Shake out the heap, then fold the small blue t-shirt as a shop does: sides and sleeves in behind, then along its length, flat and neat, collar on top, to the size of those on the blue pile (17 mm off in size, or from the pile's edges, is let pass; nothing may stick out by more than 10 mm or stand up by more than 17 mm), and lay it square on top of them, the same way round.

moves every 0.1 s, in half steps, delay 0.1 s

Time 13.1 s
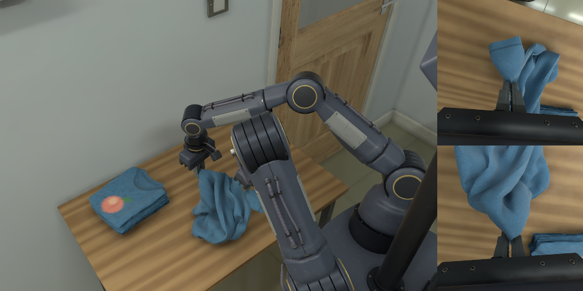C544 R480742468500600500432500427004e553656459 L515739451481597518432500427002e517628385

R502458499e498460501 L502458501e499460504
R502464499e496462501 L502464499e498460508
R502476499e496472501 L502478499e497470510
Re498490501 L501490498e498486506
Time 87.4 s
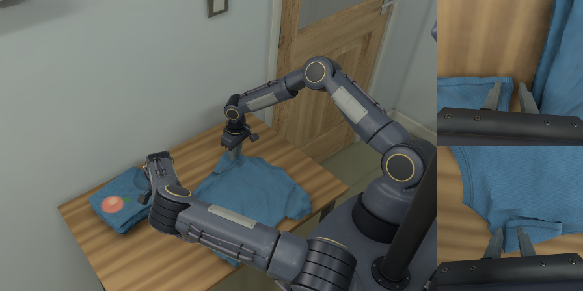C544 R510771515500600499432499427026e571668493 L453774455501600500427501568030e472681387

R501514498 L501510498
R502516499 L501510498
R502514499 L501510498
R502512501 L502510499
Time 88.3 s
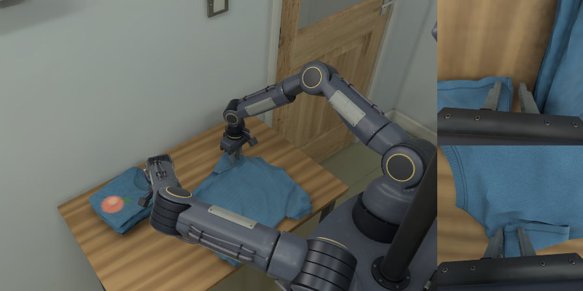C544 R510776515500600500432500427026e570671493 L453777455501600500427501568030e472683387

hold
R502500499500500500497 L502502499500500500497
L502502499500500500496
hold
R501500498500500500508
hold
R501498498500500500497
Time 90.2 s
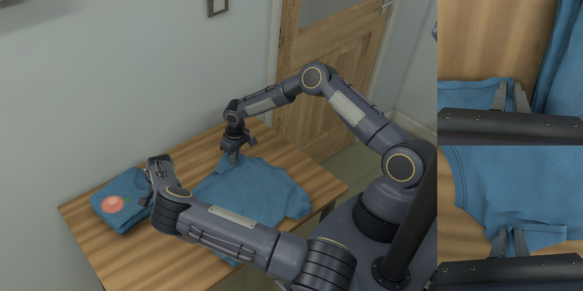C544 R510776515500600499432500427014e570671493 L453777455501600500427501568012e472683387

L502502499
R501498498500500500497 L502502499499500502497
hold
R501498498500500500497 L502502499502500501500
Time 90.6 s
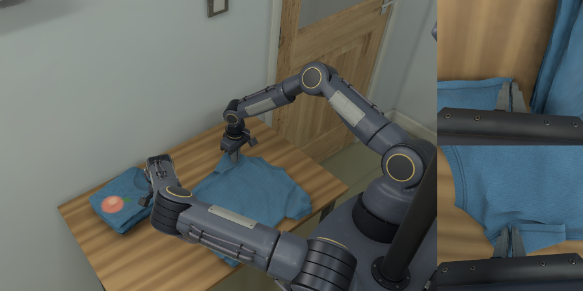C544 R510776515500600499432500427006e570671493 L453777455500600499427501568003e472683388

hold
hold
R502500501
L501502498500500500497
R502500499500500500504
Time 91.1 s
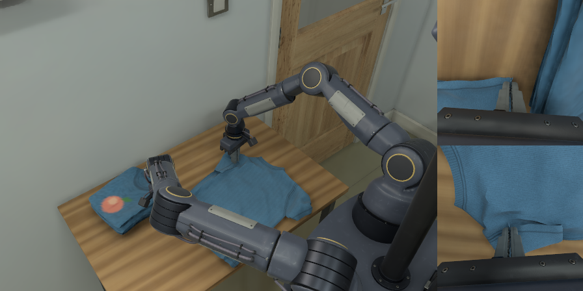C544 R510776515500600499432499427003e570671493 L453777455500600500427500568003e472683387

L502502499
L502502499500500500504
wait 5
R497486503498500499500 L505496497
R493472504497500497500 L506490493
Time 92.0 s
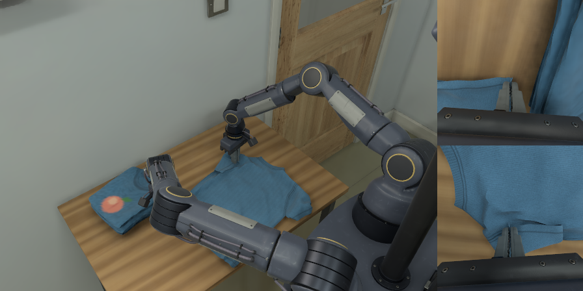C544 R510776515500600499432499427003e570671493 L453777455501600500427500568002e472683387

R490462506495500495500 L508484494
R493462504496500493500 L506482493
R492464506495500495500 L508482494
R493464504493500494500 L508482494e497494489
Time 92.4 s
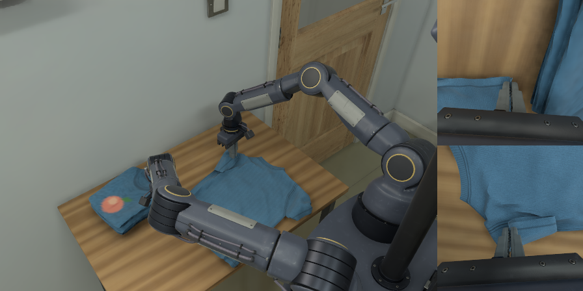C544 R508769516504600496432500427003e568671492 L454775454500600500427500568002e471680386

R498462501493500494500 L510484492501502502500
R501460496495500495500 L509486490505504505500
R504462495495500495500 L511486491505504505500
R504462493495500495500 L511486491505502505500
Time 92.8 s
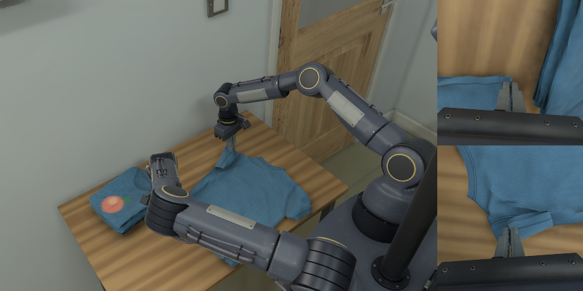C544 R507762516508599492432499427003e567670491 L456772453499600501428498569002e470677383

R506462493495500495500 L511486491505502505500
R506460493495500495500e499498498 L513488491507504506500
R510464492497502495500 L511490491506504508500
R515472490 L511492491506502508500
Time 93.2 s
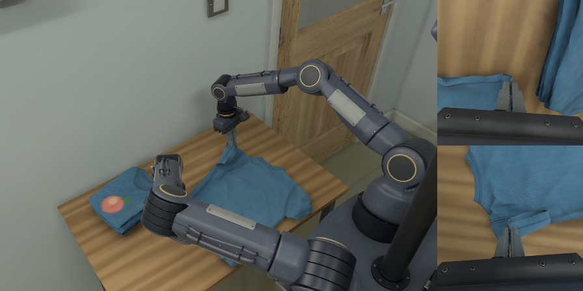C544 R508753515512599488432499427003e567667490 L458769451494600506430492571002e470671379

R518474488500504500500 L510492492508502508500
R516474488500504500500 L510494492508502508500
R516472486 L510496492508502508500
R516476488500502500500 L508496492506500508500
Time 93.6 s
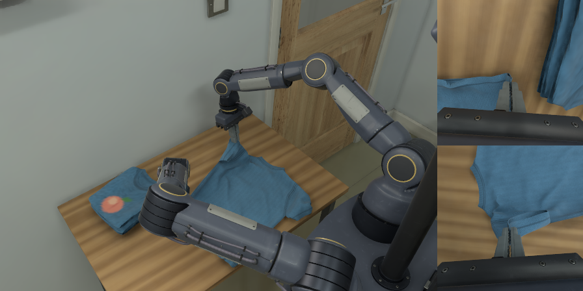C544 R510748513512598488430500429003e570662490 L460768449489599511431485571002e470668377

R510484492 L506496493505500505500
R505494497
R502498499
hold
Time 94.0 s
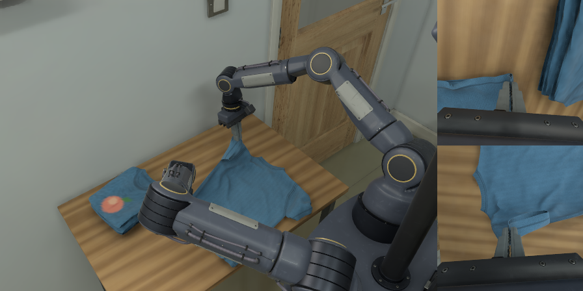C544 R512745512512598487429500429003e572658490 L461767448485598514432480570002e470665376

hold
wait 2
R513502491503502503500 L505500497503500505500
R524506482507502506500 L508500494506500508500
R532508476508502508500 L510500492510500509500
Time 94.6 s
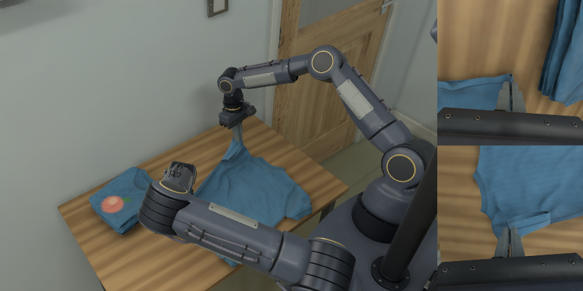C544 R514746510510599490429500430003e575655490 L461768448483597516433476570002e471664375

R530508475508502508500 L510500492510500509500
R527508476508502508500 L508502494509500511500
R527510476508502508500 L508500494508500510500
R527514478508500508500 L510502494508500508500
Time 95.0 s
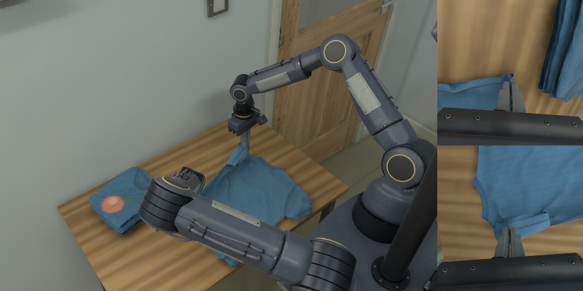C544 R519748506505600495428500431003e580649490 L463768447477595522434468568002e472661375

R526518480509500511500 L508502492506500508500
R524520482509500511500 L506504493506500508500
R524522482509500511500e515486498 L508504494507500506500
R524522482511500511500e511486497 L508504492507500506500
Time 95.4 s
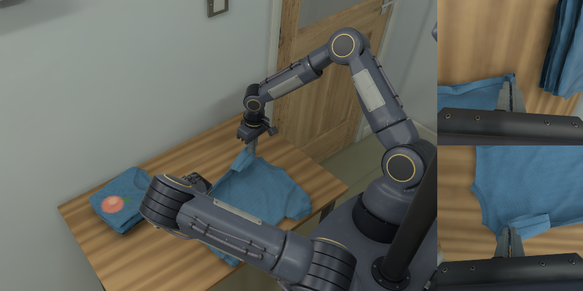C544 R525753501497600502428499431003e585642489 L464769446471592527437461566002e472660375

R524522482511500511500e507484491 L508504492506500508500
R522520481511500511500 L508504494506500508500
R524522480509500511500 L508504494509500507500
R522522481511500511500 L508502494507500506500
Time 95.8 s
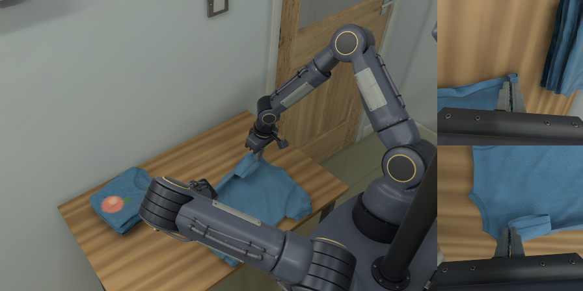C544 R529758498488599510428499431003e586638486 L466770444467589531439454564002e471661374

R521526483513500514500 L508504494506500508500
R519528484513500514500 L506506493506500508500
R520530481509500511500 L506506493507500506500
R521530475506500508500 L505502495505500505500
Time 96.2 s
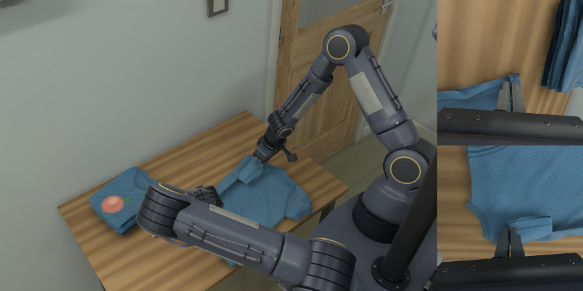C544 R533763495480596518428498430003e579636479 L467771443463586535441449563002e470663373

R517520484508500508500e372512361 L505502495503500505500
R510508494510502509500e400528379 L505502495503500503500
R513512499511502511500e416546398 L507504496505500504500
R517520492511500511500 L507504496505500505500
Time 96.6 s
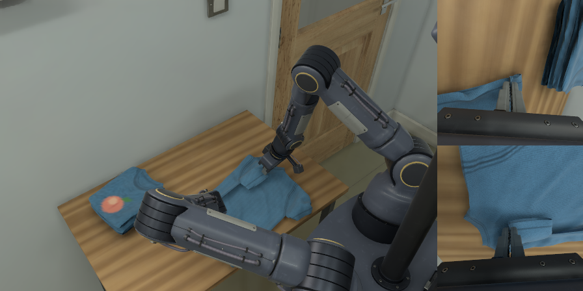C544 R536768492473593523428497430003e552640449 L468772443460584537442445561002e469667371

R514516494512500509500 L505502495505500505500
hold
R504500499501500502500
hold
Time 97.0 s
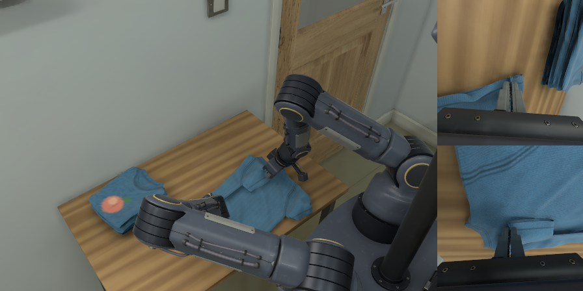C544 R538770491469591528429498430003e545647440 L468773442458582539444443560002e468668370

hold
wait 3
R502500499
R504508499 L505502497
R507516498 L507504496
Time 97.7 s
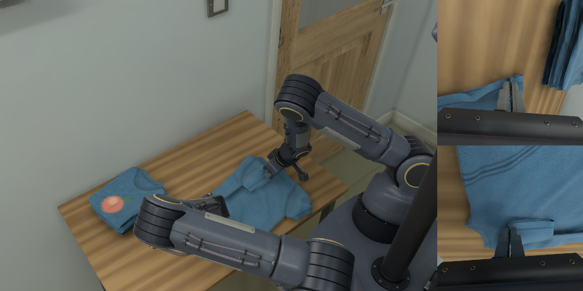C544 R538771491469591528429497430003e544648441 L468773442458582539444443560002e468669370

R507520498 L508506494
R507516498 L508504494
R507510498
L503500497
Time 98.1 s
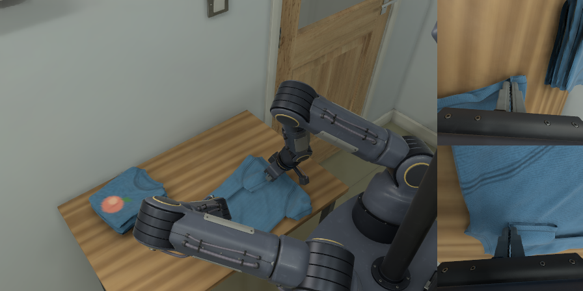C544 R539774490469591528429497430003e542651440 L470774441458582539444443560002e468670370

hold
hold
R502500501500500500528 L502496501500500500524
hold
R502498499 L502494501
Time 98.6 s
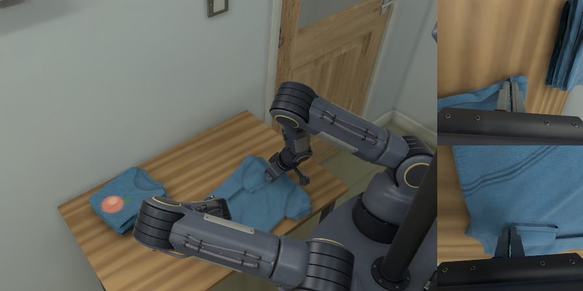C544 R539774491469591528429497430013e542652441 L470774441458582539443443560007e468670370

R501496498 L502494499
R501492498 L505492497
R502486499 L508488494
R507470496 L513474489
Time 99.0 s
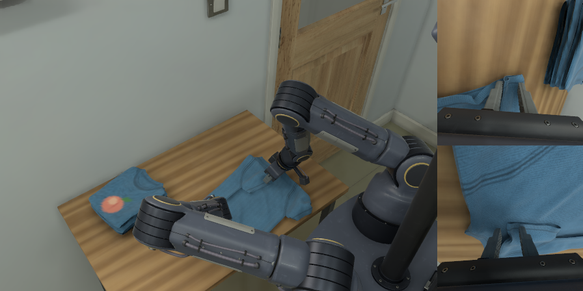C544 R539773490469591528429497430031e543650440 L470772440458582539444443560026e468668370

R511454491e524454490 L519458484
R514438485e535438485 L527438478
R519434482 L527430476
R515456490 L519452482
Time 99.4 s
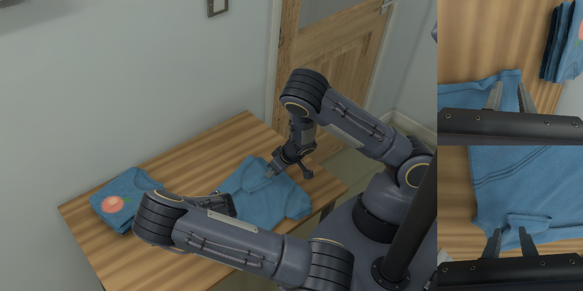C544 R542761488469591528429497430031e550638438 L475761436458582539443443560026e471658366

R507484496 L508482494
hold
hold
R522494481493500494500 L527494478490500491500
